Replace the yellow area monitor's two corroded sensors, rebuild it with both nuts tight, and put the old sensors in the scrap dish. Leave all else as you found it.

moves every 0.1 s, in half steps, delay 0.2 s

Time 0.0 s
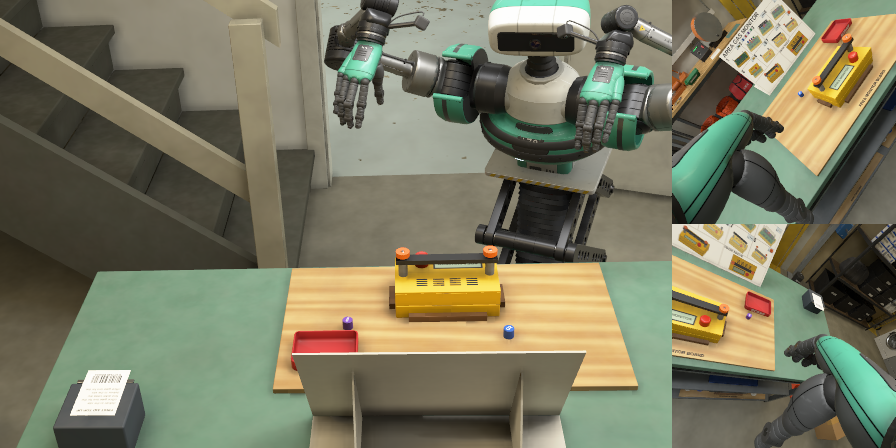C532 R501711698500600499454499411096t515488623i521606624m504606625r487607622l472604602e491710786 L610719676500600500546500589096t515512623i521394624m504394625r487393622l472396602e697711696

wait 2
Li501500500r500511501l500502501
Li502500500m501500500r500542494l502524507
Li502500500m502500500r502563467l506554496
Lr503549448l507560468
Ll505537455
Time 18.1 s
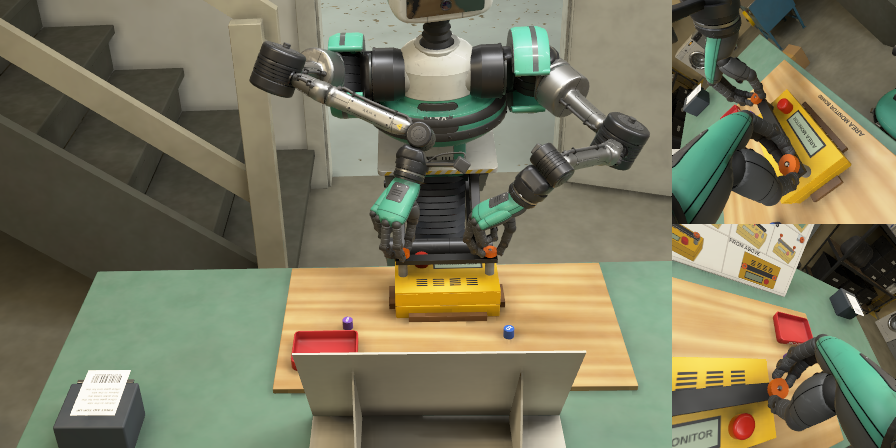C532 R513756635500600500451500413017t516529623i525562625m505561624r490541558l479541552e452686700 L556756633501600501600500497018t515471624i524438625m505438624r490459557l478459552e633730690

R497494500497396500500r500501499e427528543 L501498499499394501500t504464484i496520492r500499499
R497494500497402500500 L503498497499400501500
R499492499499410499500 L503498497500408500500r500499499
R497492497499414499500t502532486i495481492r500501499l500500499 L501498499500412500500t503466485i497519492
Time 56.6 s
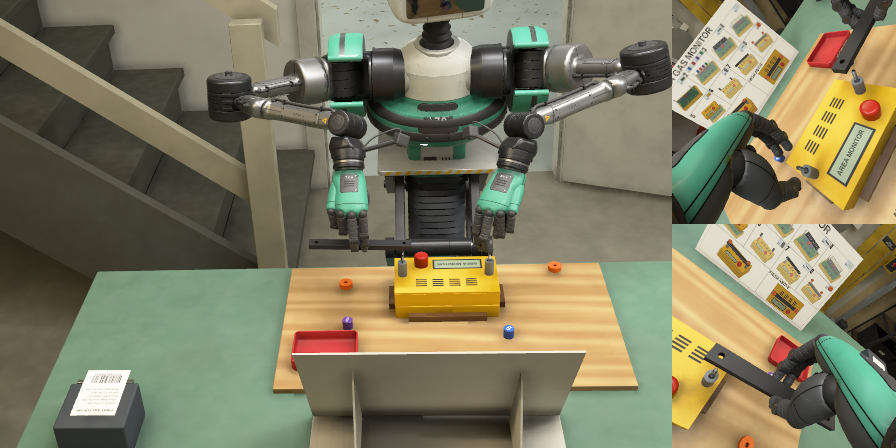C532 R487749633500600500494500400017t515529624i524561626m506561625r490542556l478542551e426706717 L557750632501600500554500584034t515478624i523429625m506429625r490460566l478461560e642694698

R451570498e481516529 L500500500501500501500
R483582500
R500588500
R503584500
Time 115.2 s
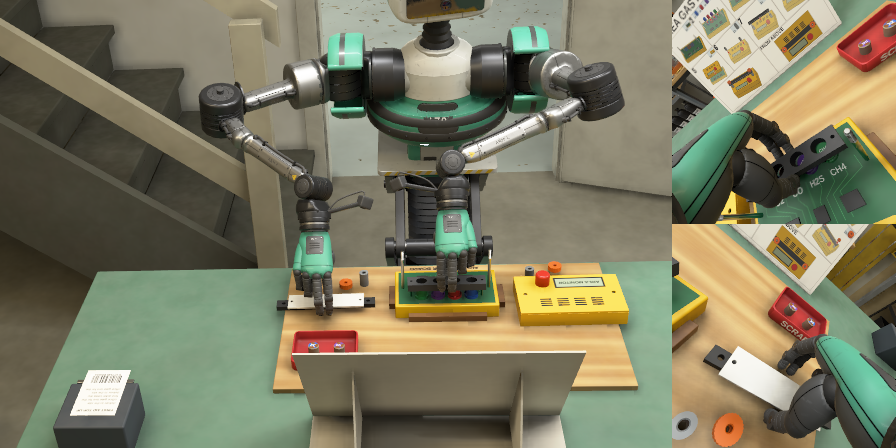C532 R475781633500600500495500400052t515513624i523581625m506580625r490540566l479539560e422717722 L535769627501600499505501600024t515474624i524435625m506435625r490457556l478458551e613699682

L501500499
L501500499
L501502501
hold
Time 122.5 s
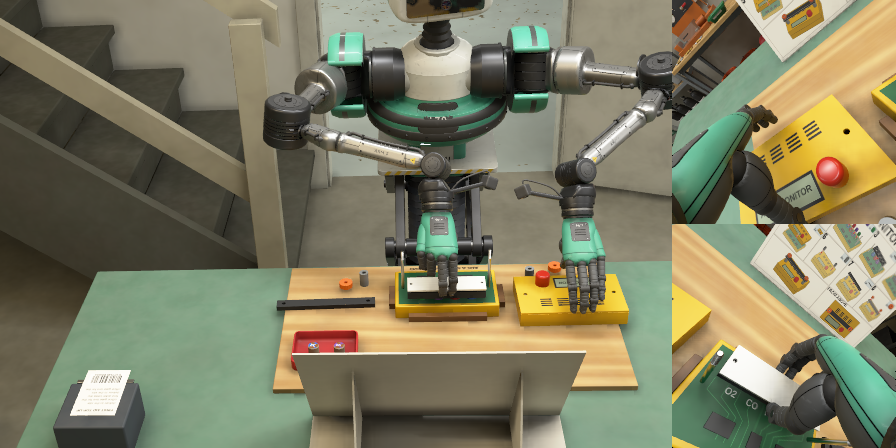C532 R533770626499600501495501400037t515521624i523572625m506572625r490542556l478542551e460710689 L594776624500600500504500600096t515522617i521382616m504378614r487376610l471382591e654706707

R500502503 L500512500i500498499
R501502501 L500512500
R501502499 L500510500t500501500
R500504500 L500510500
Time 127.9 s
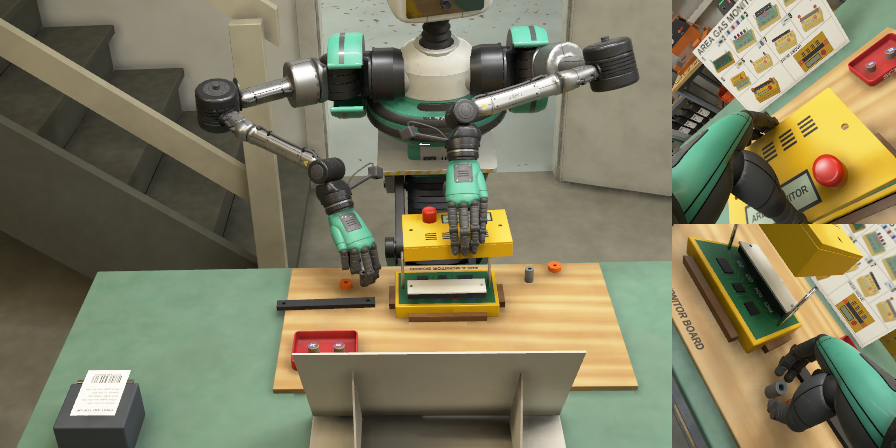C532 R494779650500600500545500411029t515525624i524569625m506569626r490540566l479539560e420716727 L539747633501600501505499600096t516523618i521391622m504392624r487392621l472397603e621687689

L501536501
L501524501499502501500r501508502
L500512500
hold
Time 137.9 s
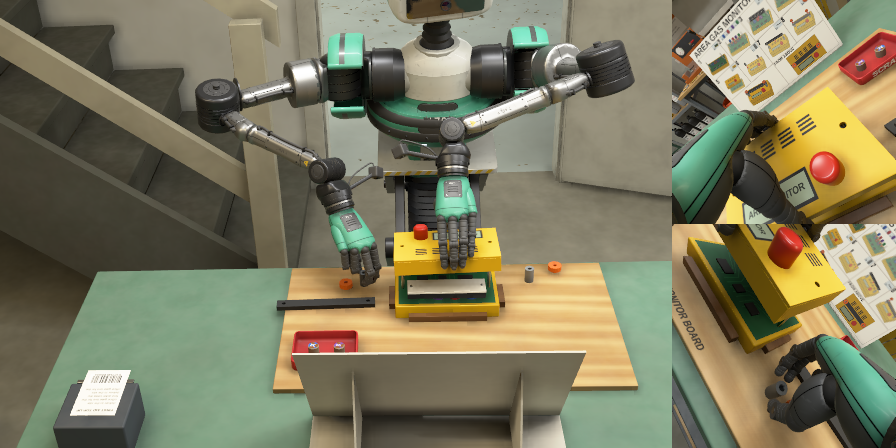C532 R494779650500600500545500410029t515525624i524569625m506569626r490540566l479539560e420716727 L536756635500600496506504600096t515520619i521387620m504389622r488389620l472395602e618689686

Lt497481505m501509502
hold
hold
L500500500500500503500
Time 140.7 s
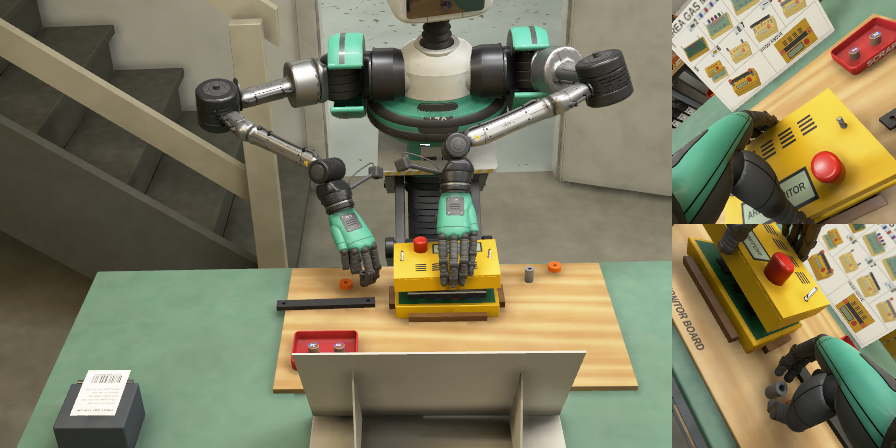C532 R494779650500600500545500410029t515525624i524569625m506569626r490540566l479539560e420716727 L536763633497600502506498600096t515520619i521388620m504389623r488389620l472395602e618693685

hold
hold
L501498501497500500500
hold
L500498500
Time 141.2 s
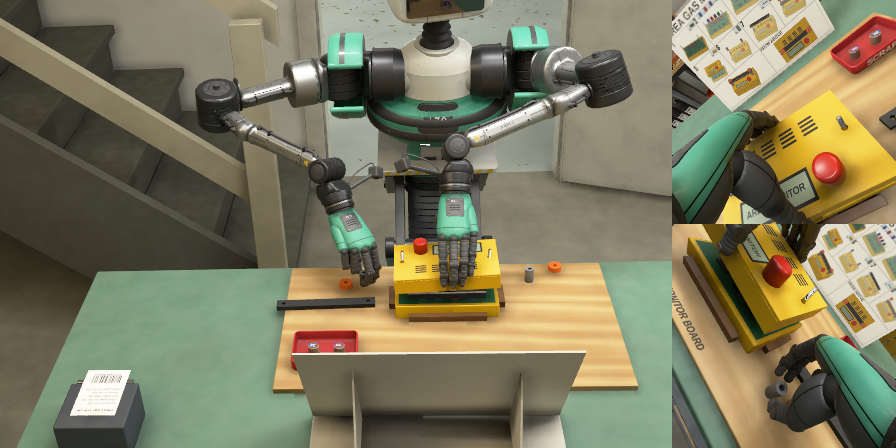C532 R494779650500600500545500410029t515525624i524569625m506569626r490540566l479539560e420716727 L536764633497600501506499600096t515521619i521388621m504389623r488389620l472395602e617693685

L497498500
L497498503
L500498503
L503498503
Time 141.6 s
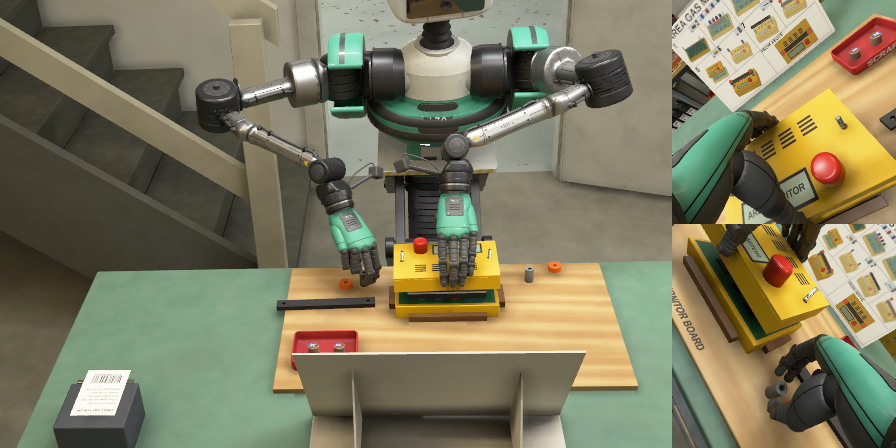C532 R494779650500600500545500410029t515525624i524569625m506569626r490540566l479539560e420716727 L536764634497600501506499600096t514521619i521388621m504389623r488389620l472395602e617693685

L504498501t498484504
hold
L501498499
L500498497
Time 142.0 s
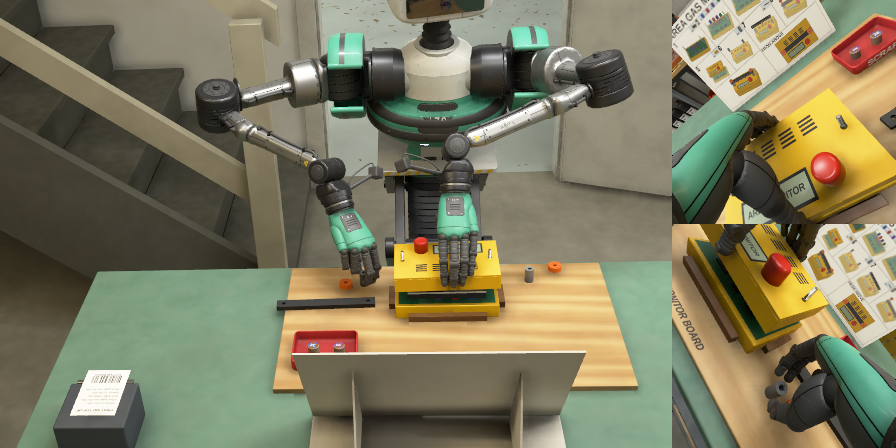C532 R494779650500600500545500410029t515525624i524569625m506569626r490540566l479539560e420716727 L536764634497600501506499600096t515520619i521388621m504389623r488389620l472395602e618693685

hold
L497498500
hold
hold
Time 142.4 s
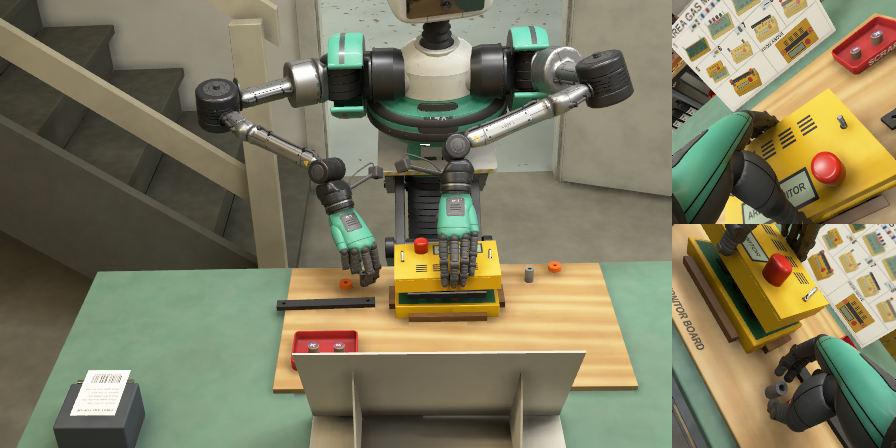C532 R494779650500600500545500410029t515525624i524569625m506569626r490540566l479539560e420716727 L536764633497600501506499600096t515520619i521388621m504389623r488389620l472395602e618693685

L501498501
hold
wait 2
L501508501500500503500
L501520501500500506500
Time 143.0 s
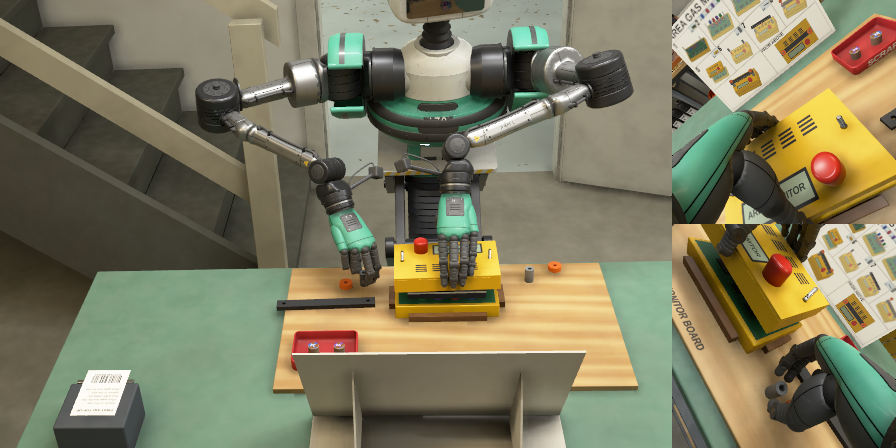C532 R494779650500600500545500410029t515525624i524569625m506569626r490540566l479539560e420716727 L536764633497600501506499600096t515520619i521388621m504389623r488389620l472395602e618693685

L501528501e500510497
L500530500e493508496
L500524500
L500518500
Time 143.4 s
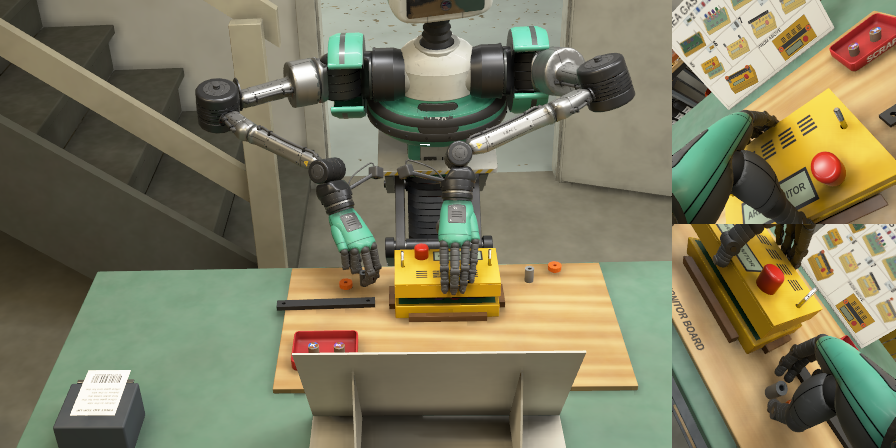C532 R494779650500600500545500410029t515525624i524569625m506569626r490540566l479539560e420716727 L536768634495600501506500600096t515520619i521388621m504389623r488389620l472395602e618695685

L500510500i499517505m500509501r501507502
L500508500
hold
hold
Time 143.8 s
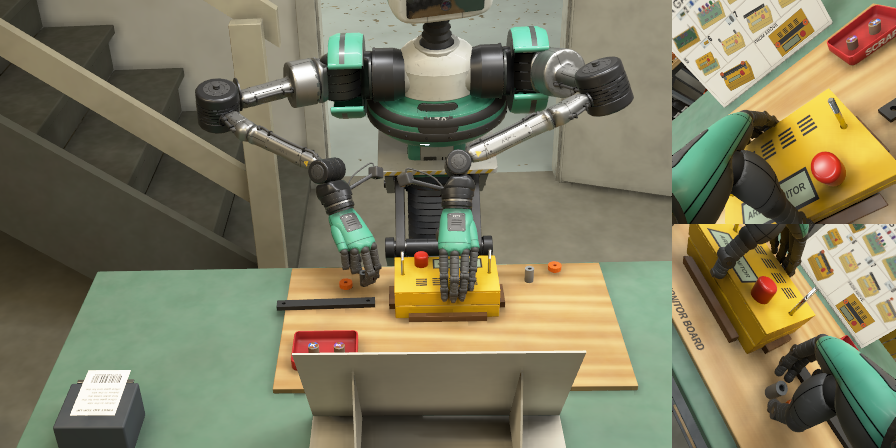C532 R494779650500600500545500410029t515525624i524569625m506569626r490540566l479539560e420716727 L536772633495600501506500600096t515520619i521388621m504389623r488389620l472395602e618697684

hold
Rt500505500i500495500m500494500 Lt499492502i500508503m500505501r500504501
R501500501 Lt500499500i500500501m500500501r500500501
R500500500i500495500m500494500 L500498500t500501499i500499499m500499499r500499499l500499499
Rt500504500i500494500m500494500 L500496500t500502499i500500499m500499499r500499499l500498499
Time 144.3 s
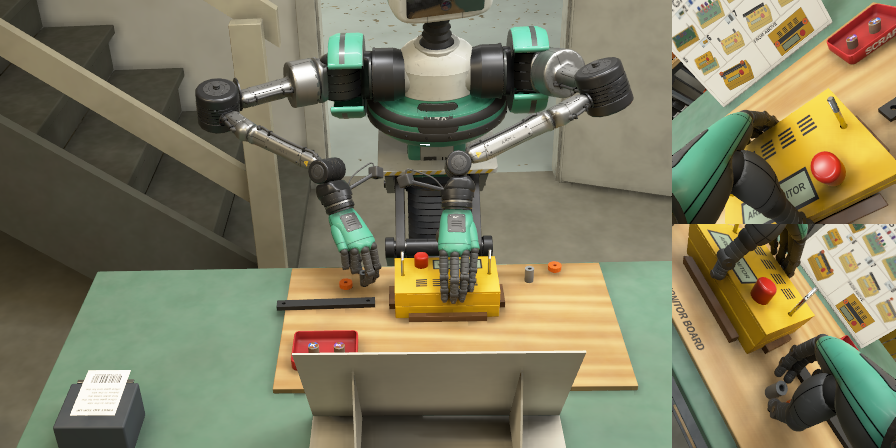C532 R494779650500600500545500410022t515528624i524565626m506565626r490540566l479539560e420716727 L536773634495600501506499600096t515521619i521386620m504388623r488388620l472395602e618697684

Ri500495500m500494500 L500496500t499502499i500500499m500498498r500498498l500496497
R501500501t500504500i500494500m500494500 L500490500t499502498i500498498m500497498r500497498
Rt500504500i500494500m500494500 L501472501t504507494i500492494m500491493r500490493l499488490
R500500500t500501500i500498500m500499500 L504450504t499507495m500491493r500490493
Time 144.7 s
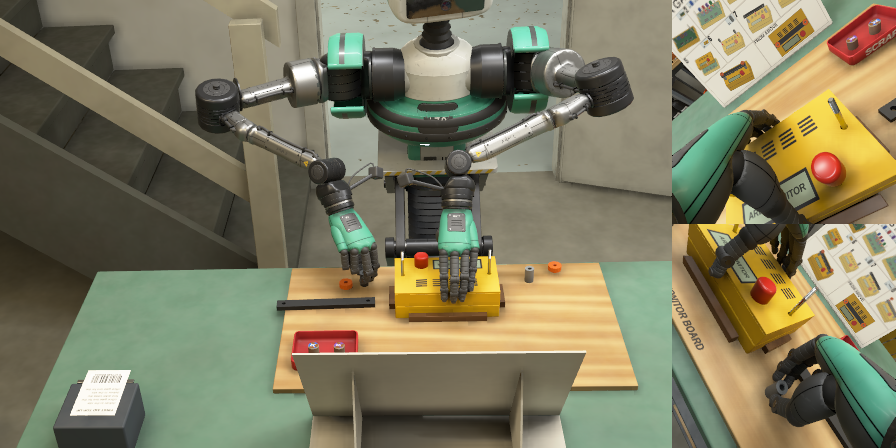C532 R494779650500600500545500410012t515531624i524559626m506558626r490540566l479539560e420716727 L536772633495600501506500600096t515524617i521385619m504386621r488386618l472394601e618697684

Rt500506498i499498499m500497498r500500499l500500499 L523432509500508500500t499504497i500494496e534466523
R501500501t501512496i499496497m500495496r500500497l500500497 L548428518500518497500l500495496
R501498501t501515495i498493497m500493496 L586444528499528496500l499496496
Rr500500497l501500497 L614466537499538496500l499496496
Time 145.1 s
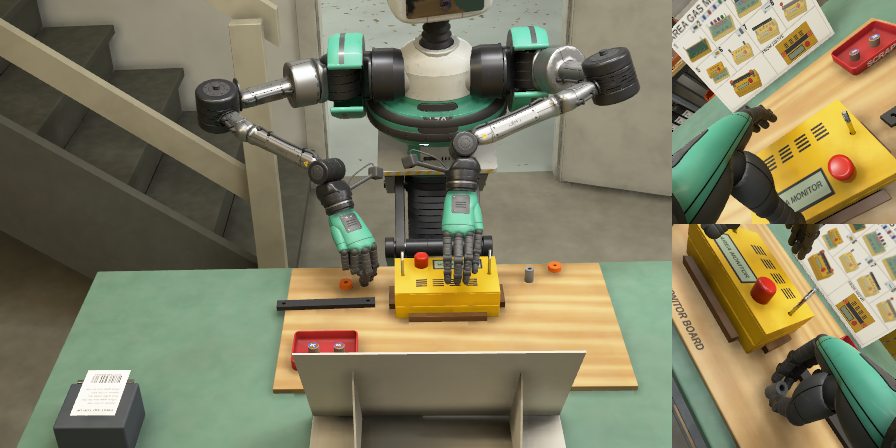C532 R494779650500600500545500410010t515533624i524558626m506556625r490540565l479539559e420716726 L541759635495600501512500599096t515530613i521377613m504377614r488376611l472384594e625691689

R500490500m499493497r500500497 L628484540500542494500e632524592
R501476499i499492498r500500497l501501498 L627498541500542494500e613532599
R504450496r500500497l500500498 L610522538500538494500
R511428492 L589546531500532497500
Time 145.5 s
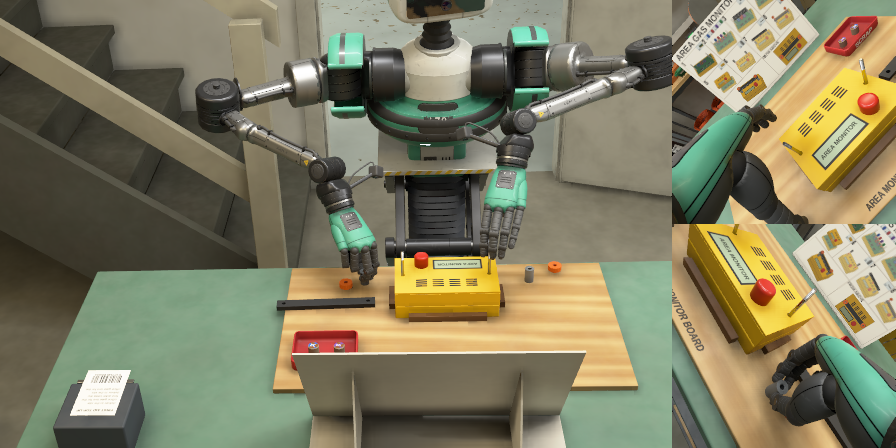C532 R495777650500600500545500410008t516533624i524558626m506556625r491540561l479540555e420715727 L566754643498600500540501592096t515530613i521377613m504377614r488376611l471381590e651695707

R527412479r500500497l500500498 L552568516501518499500
R543404467 L518578504501506499500
R553410457 L501564499t500499500
R557424453i498493497r499501499l500501498e547460437 L499542499
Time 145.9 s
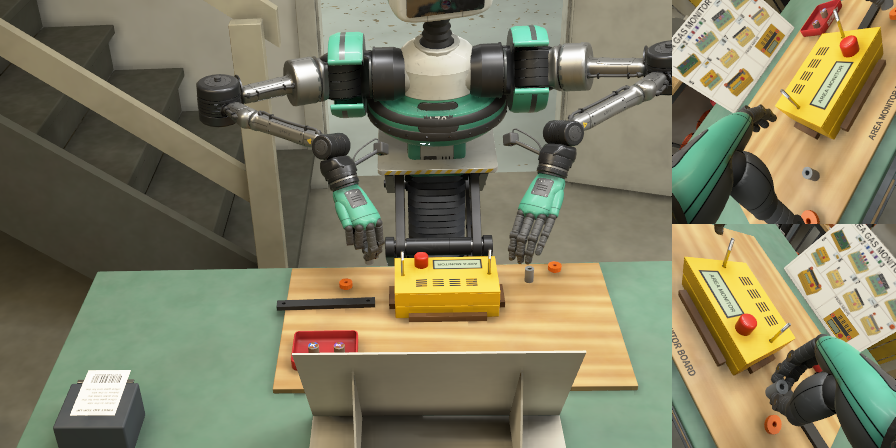C532 R500759646500600499544500410008t516533624i524557626m506556625r491540558l479540553e423710721 L578767648500600500554500584096t515530613i521377613m504377614r488376611l471381590e660705716

R556442457 L500520500
R547460465
R530488479r500501499l500501499
R513508490499500499500
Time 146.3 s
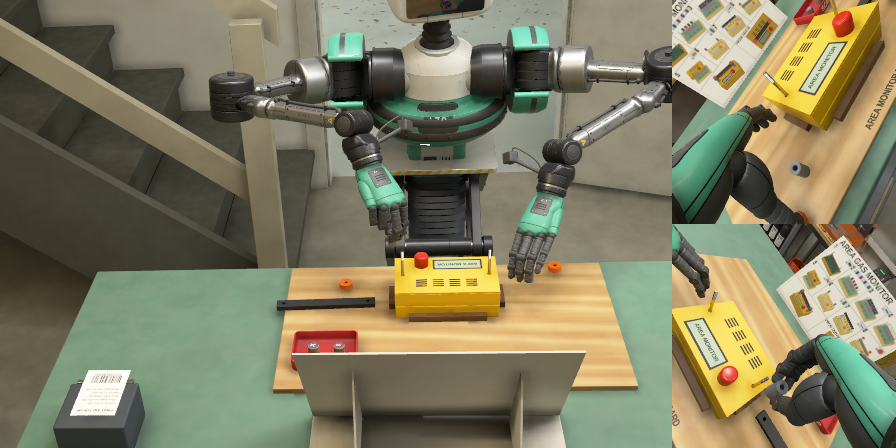C532 R511746636499600500544500410008t516533624i524557625m506556625r490541557l479541551e433704709 L578772647500600500554500584096t515529613i521377613m504377614r488376611l471381590e660706715

R503512497
Rr500502499
hold
R500500500
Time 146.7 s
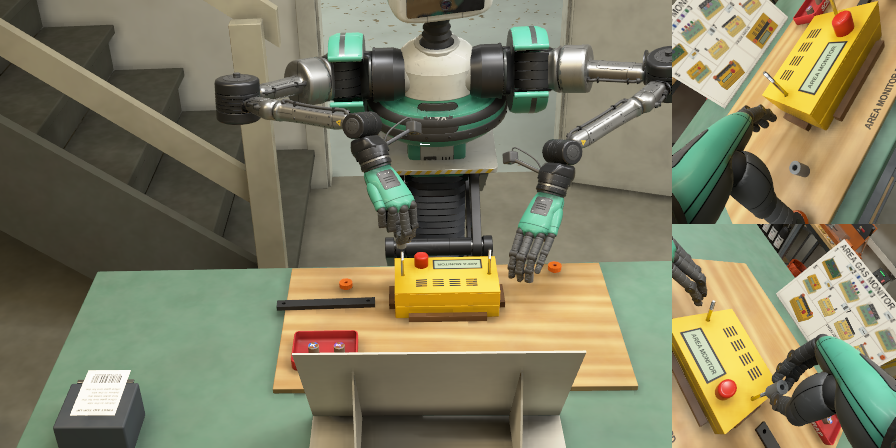C532 R513748635500600500544500410008t516533624i524557625m506556625r490542556l478542551e434704707 L578772647500600500554500584096t515529613i521377613m504377614r488376611l471381590e660706715

hold
Lt500499501i500502502r500502501
Lt500494505i501507506m501505504r499524506l501508507
Lt501489508i502513509m502511508r500564496l503539517
Lt501486508i502515509m502514509r502574470l506571499
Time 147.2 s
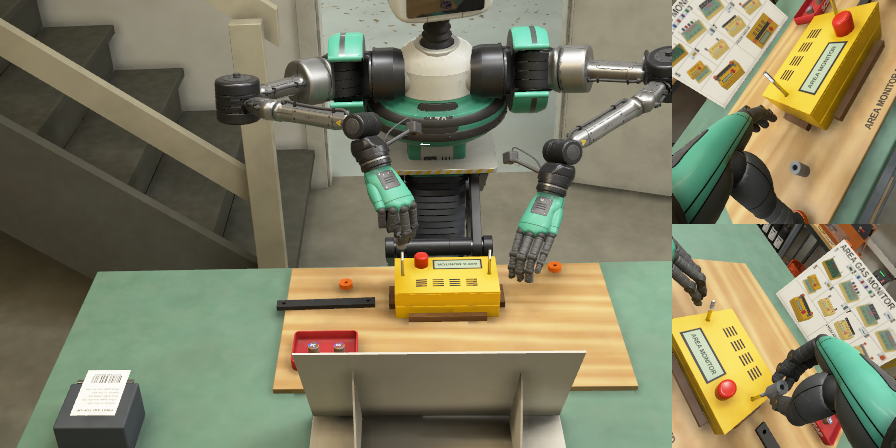C532 R513748635500600499544499410008t516533624i524557625m506556625r490543556l478542551e434704707 L578772647500600500554500584096t515527615i521379615m504378615r487384614l471382592e660706715

Lt500489506m502512507r503552454l507567465
Lr502520462l505536456
Lr501504482l501507473
Ll501500493
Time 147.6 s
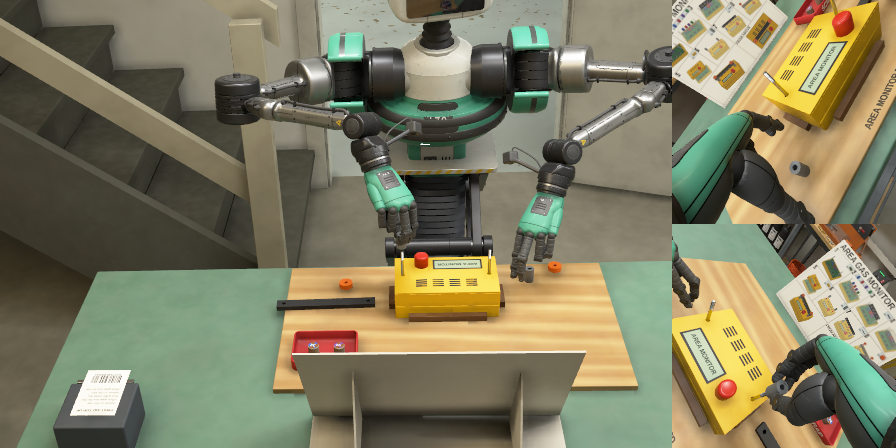C532 R513748635500600499544499410008t516533624i524557625m506556625r490543556l478542551e434704708 L578772647500600500554500584096t515513623i523394624m506393625r490460573l479461570e660706715

Lt500497501i500503501m500503500r500500498l501500496
R501504501500500497500 L500500500t500492501i500508501m500508500
R500508503 L500502500t500488501i500511501m500512500l500500498
R499508501499500499500 Lt500489500i500512500m500512500
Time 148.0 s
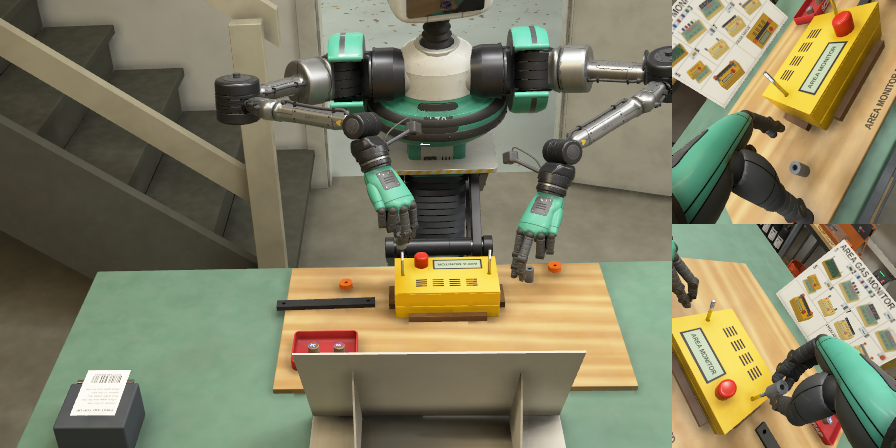C532 R513748635500600499544499410008t516533624i524557625m506556625r490543556l478542551e434704708 L578772647500600500554500584096t515511623i523396625m506396625r490460567l479461561e660706715

R500506500t499513496m500494498 L500502500t499488500i500511500m500512500
R500504497 L500502500t499487500i500511500m500512500
R500504497 L500502500t500486500i500511500m500512500
R500504500 L500502500t500488500i500511500m500512500
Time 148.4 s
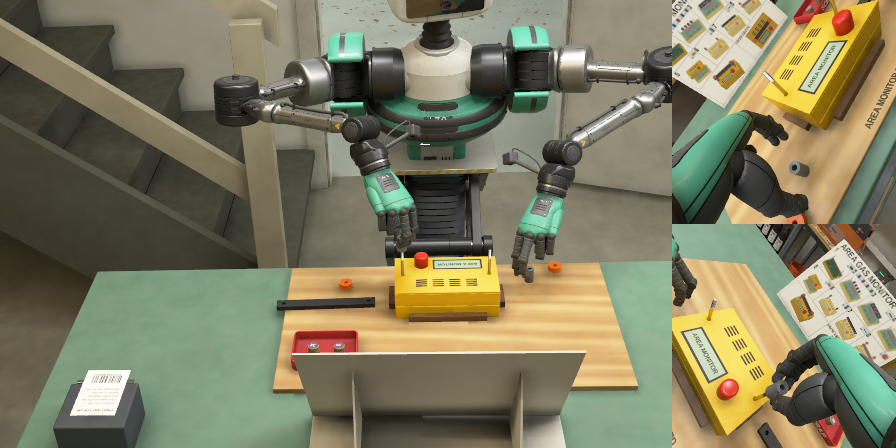C532 R513750635501600499544498410008t515533624i524557625m506556626r490543556l478542551e433705708 L578773647500600500554500584064t515493624i523414626m506414625r490460566l479461560e660706715

R499504501 L500504500t500490500i500511500m500512500
R499508501 Lt500491500m500505500
R500512500 L500504500t500498500i500506500m500505500
R500520500 L500510500t500497500m500504500e499494496
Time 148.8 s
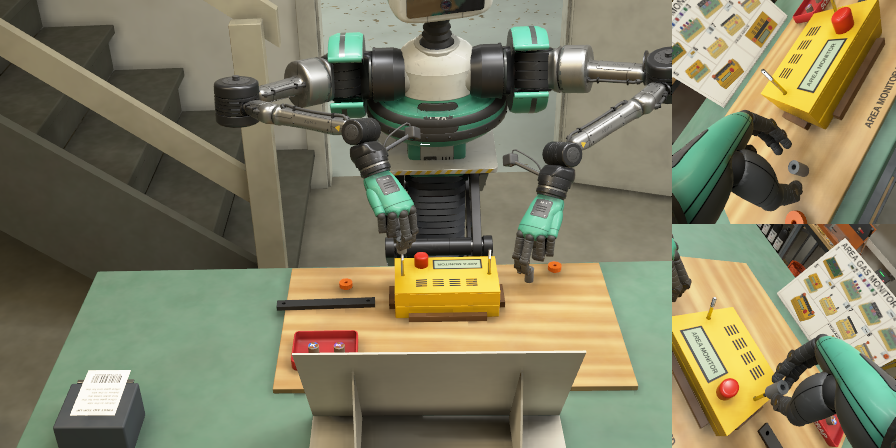C532 R513751635501600499544498410008t514533624i524557625m506557626r490543556l478542551e433706708 L578774647500600500554500584037t515479624i523428626m506428625r490460566l479461560e660706715

R500526500 L500516500t500499500m500502500
R500532500t502513496e500504500 L500518500t501493499i500504499m500503499r500499498l500500499
R500530500e499504501 L500518500t500499500i500501500m500501500r500499500
R500528503e501506499 Lt500499500
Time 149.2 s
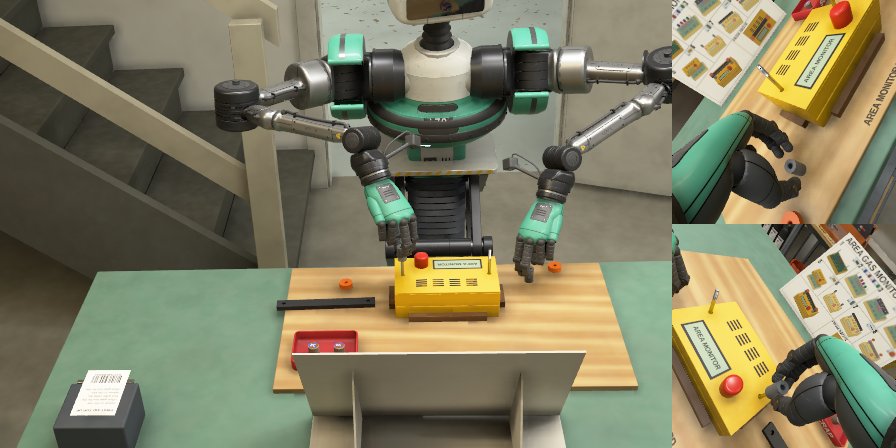C532 R513756635501600499544499410008t514533624i524557625m506556626r490543556l478542551e433708708 L578777647500600500554500584030t515476624i523432625m506431625r490460566l479461560e659706714

R499530501e497514500 Lm500499500r500500501
R500520500e501506499 Ll500500501
R500516500e501504499
R500508500e500504500
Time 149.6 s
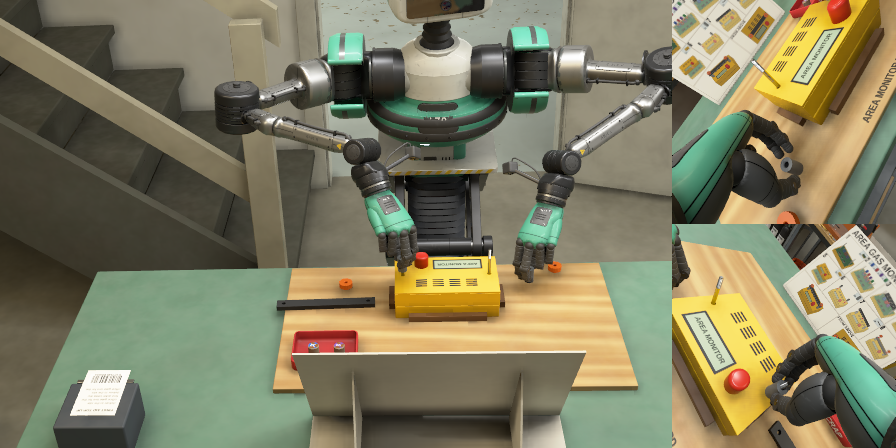C532 R513762635501600499544499410008t515533624i524557625m506556626r490543556l478542551e433709708 L578778647500600500554500584029t515475624i523432626m506431625r490460566l478461559e659706714

R499510501 L501502501
hold
hold
hold
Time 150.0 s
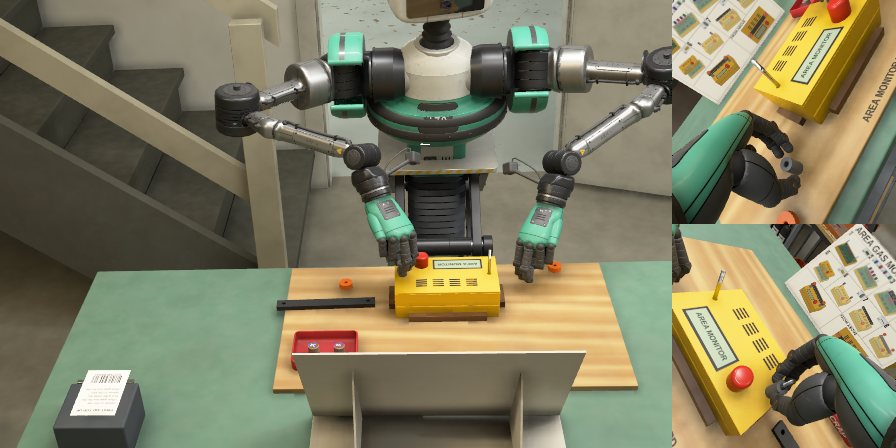C532 R513764635501600499544498410008t515533624i524557625m506556626r490543556l478542551e433710708 L578778647500600500554500584029t515475624i523432626m506431625r490460566l478461560e659706714

R500500500t500507498i499496499m500497498 Lt500495500i500506500m500504500
R500498500t500499500i500499500m500499500
Ri500501500m500501500 Li500506499m500505500
R500496500t500499500i500502500m500502500 Lt500496500i500506499m500505500
Rt500499500i500502500m500503500 Li500505500m500505500
R500492500t500497500i500503500m500503500 Lt500496500m500505500
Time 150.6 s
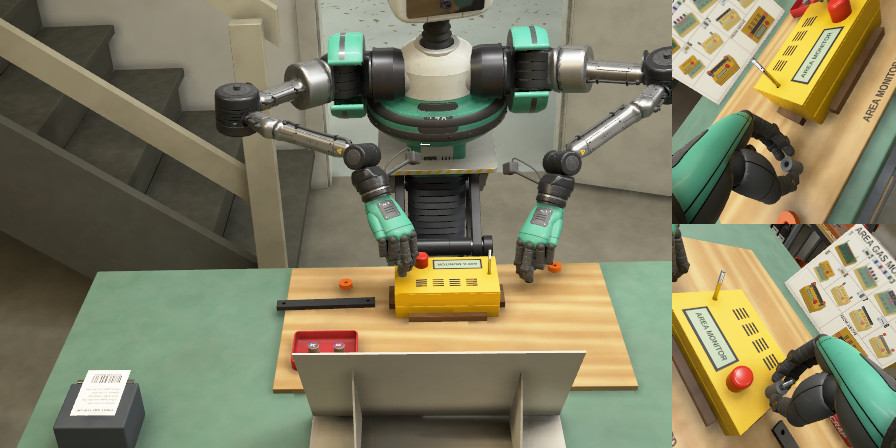C532 R513764635501600499544498410012t515531624i524559626m506557626r490543556l478542551e433710708 L578778647500600500554500584018t515470624i523438625m506436625r490460566l478461560e659706714

R501480501t500492500i500509500m500511500r500499504l500499503 Lt500501500i500499500m500505500
R501464501t500488500i500513499m500514499 Lm500505500
R501452501t500492500r500498507l501498506 Lm500502500
R494450500500502500500i500505500m500505500l500499503 Lt500492498i500504499m500500499r500500499l501500499
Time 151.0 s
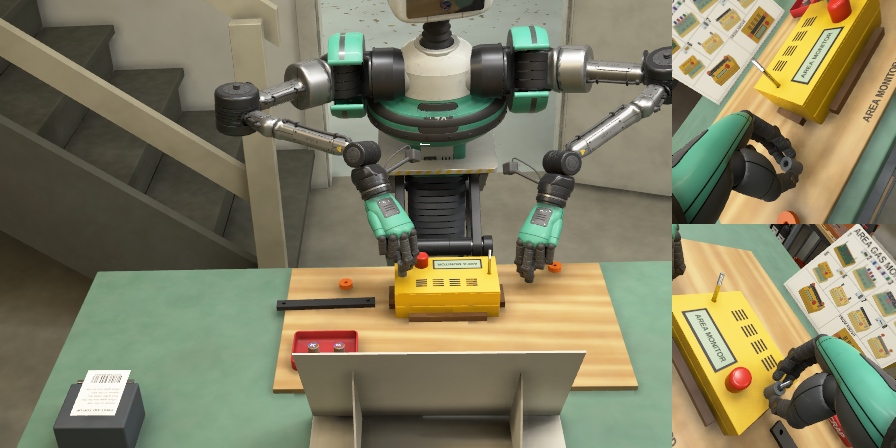C532 R513761635501600499544498410025t515526624i524566626m506565626r490542558l478541552e433709708 L578778647500600500554500584013t515469625i523440625m506442625r490460566l478461560e659706714

R467472498500512500500r500501503 Lt501489498i500506499m500502498r500500497l501500497
R435504496503524500500r500500502l500500502 L499498501t500492498i500505499
R410538496503532500500r500500502e466512539 L497492500m500504498r500500497l501500497
R398560496501536501500e466514545 L497482500t501492498i499505498m499505498r500500497l501500497
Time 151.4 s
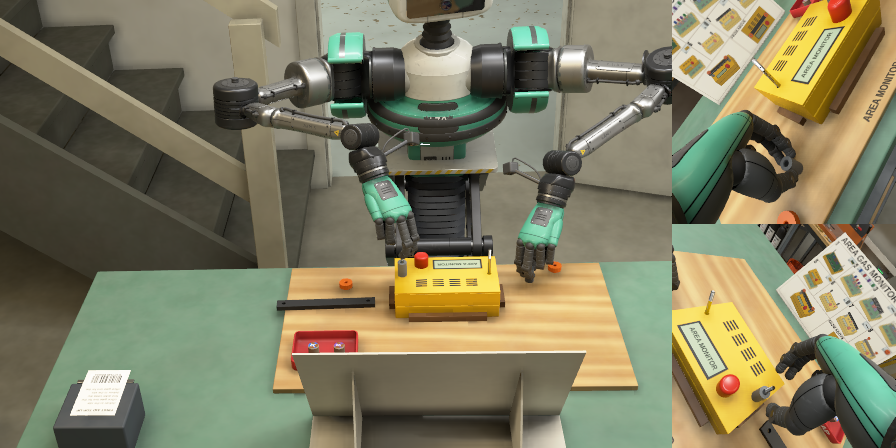C532 R508753635501600499539498408038t515520624i524573625m506573625r490541563l478540556e430708711 L578778647500600500554500584010t515467624i524441625m506442625r490460564l479461558e659706714

R395568496501538501500r500499501l500500502 L494456497t501491497r500500497e500490503
R401564496501538501500r500499501 L486428491t501490497i498505498r500500497l500500498e496480499
R417566498501532501500l501500501 L469416483r500500497l500500498e480468480
R436552495500524500500 L451402467i499506498l500499498
